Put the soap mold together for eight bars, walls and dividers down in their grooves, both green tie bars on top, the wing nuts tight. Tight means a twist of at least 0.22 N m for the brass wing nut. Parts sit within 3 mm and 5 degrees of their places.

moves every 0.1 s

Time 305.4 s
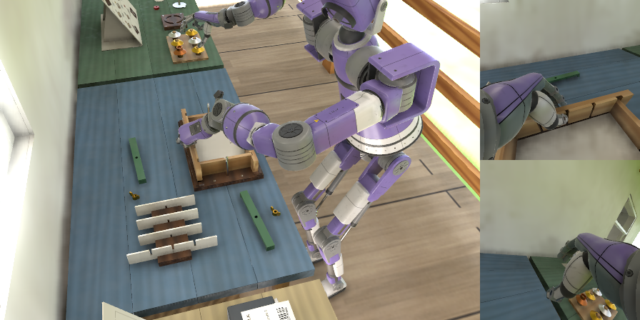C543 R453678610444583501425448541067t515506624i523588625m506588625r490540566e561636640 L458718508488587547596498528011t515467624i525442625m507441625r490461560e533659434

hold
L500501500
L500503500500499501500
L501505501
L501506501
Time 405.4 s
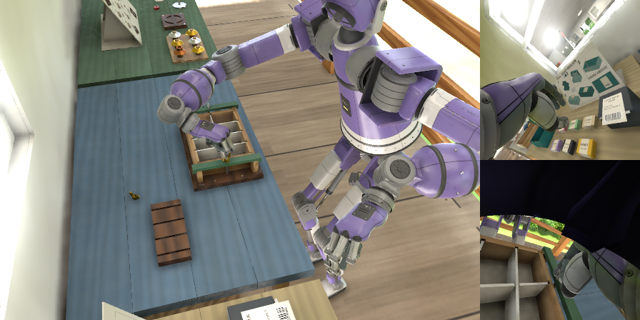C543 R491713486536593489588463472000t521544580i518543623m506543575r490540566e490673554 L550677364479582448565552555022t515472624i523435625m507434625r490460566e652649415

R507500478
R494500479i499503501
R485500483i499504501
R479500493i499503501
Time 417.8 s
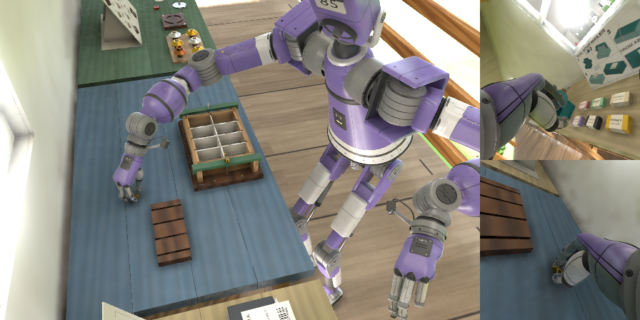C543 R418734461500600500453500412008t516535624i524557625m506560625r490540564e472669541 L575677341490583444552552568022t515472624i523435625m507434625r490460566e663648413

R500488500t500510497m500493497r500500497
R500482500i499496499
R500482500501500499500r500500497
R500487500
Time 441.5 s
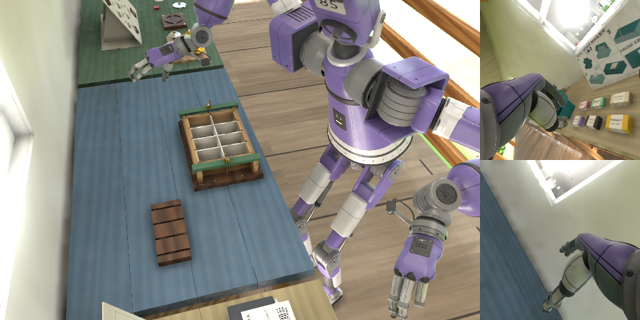C543 R425678538445583511429461441096t515488623i524606624m506606625r490540566e505586570 L575677341490583444552552568022t515472624i523435625m507434625r490460566e663649413

hold
hold
hold
hold
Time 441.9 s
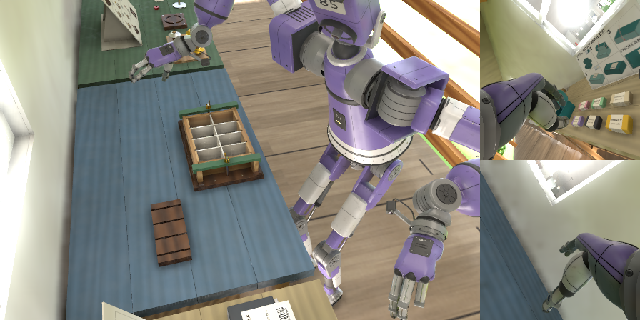C543 R425678538445583511429461441096t515488623i524606624m506606625r490540566e505586570 L575677341490583444552552568022t515472624i523435625m507434625r490460566e663649413

done
